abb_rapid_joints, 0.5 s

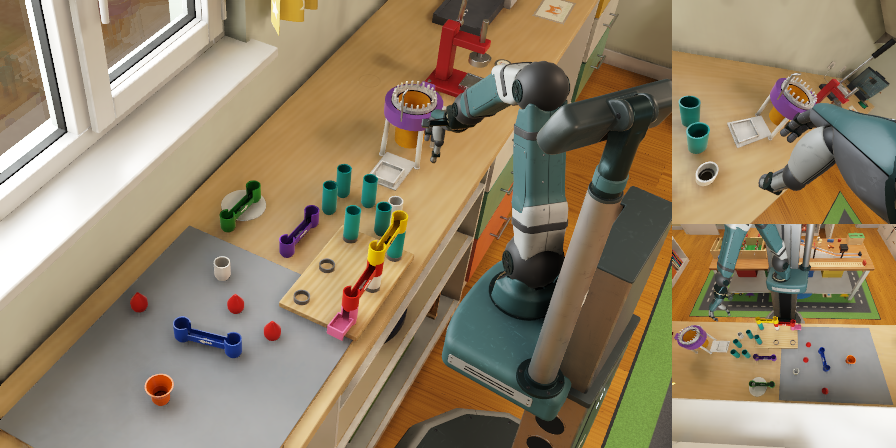R joints 41 16 123 4 14, 458 -320 198, 11 9 -99, 61 -79 -1, 66, tips 16 6 124, 21 87 125, 4 88 126. Torso joints 582. Base. Camera -255 1246 1573, 38 -61 -70, -82 -57 5
MoveAbsJ [41.4,15.7,122.5,4.3,13.8], vmax, fine, tool0;
g_MoveTo 66.2;
Set_thumb [15.5,6.3,124.4];
Set_index [20.9,87.4,125.4];
Set_middle [4.1,87.5,125.6];
Set_torso [582.0];
Set_base [0.0,0.0,0.0];

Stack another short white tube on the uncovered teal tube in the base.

MoveAbsJ [37.6,19.7,125.0,-2.4,15.7], vmax, fine, tool0;
g_MoveTo 66.3;
Set_thumb [15.7,5.6,124.4];
Set_index [20.8,86.9,125.1];
Set_middle [4.1,88.2,125.5];
